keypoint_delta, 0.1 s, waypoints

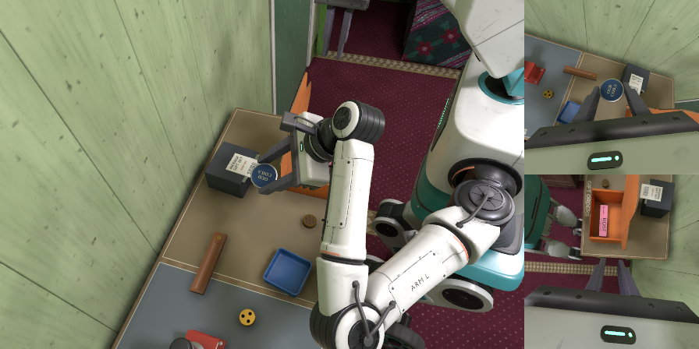R 163 596 830, -11 94 -32, -92 2 38, 28. L -20 605 436, -57 79 21, -2 -28 96, 56. Base. Camera 842, -4 81 59, 100 4 0

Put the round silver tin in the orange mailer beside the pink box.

R500500500504500499496500502 L556485533538506524517510536 B500500500
